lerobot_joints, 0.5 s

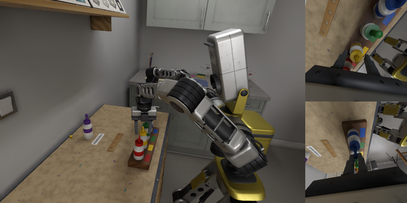R joints 113 63 -92 112 -56 81 -38, 382 -175 1047, 0 46 -89, -100 0 0, 12. L joints 133 3 -121 88 -43 71 165, 405 -26 1010, 0 0 -100, -98 -17 0, 51. Torso joints 349. Base. Camera 362 685 1481, 1 -91 -40, -100 -4 6
{"right_j1.pos": 113.1, "right_j2.pos": 62.7, "right_j3.pos": -92.4, "right_j4.pos": 112.3, "right_j5.pos": -56.1, "right_j6.pos": 80.8, "right_j7.pos": -38.1, "right_grip.pos": 11, "left_j1.pos": 133.2, "left_j2.pos": 2.5, "left_j3.pos": -121.0, "left_j4.pos": 88.3, "left_j5.pos": -42.8, "left_j6.pos": 70.7, "left_j7.pos": 164.9, "left_grip.pos": 47, "t1.pos": 349.4, "forward.pos": 0.0, "left.pos": 0.0, "turn_left.pos": 0.0}

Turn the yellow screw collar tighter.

{"right_j1.pos": 113.0, "right_j2.pos": 62.7, "right_j3.pos": -92.4, "right_j4.pos": 112.4, "right_j5.pos": -56.2, "right_j6.pos": 80.7, "right_j7.pos": -38.2, "right_grip.pos": 0, "left_j1.pos": 133.2, "left_j2.pos": 2.6, "left_j3.pos": -121.1, "left_j4.pos": 88.6, "left_j5.pos": -42.9, "left_j6.pos": 70.5, "left_j7.pos": 165.0, "left_grip.pos": 26, "t1.pos": 349.4, "forward.pos": 0.0, "left.pos": 0.0, "turn_left.pos": 0.0}
